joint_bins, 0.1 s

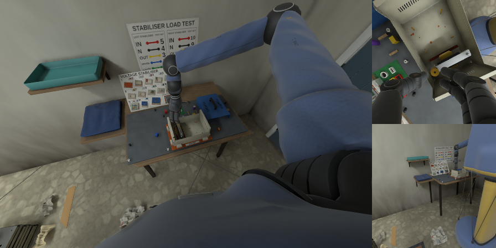R joints 99 33 -113 114 -70 -1 22, 667 -131 927, 0 0 -100, -85 53 0, 28, tips 0 -26 177, 15 25 178, -15 24 178. Torso joints 765. Base. Head -17 53. Camera 128 -27 1572, 58 -18 -80, -30 -96 0

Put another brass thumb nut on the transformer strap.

128 128 128 128 128 128 128 47 128 128 128 128 128 128 128 128 128 128 128 128 128 128 128
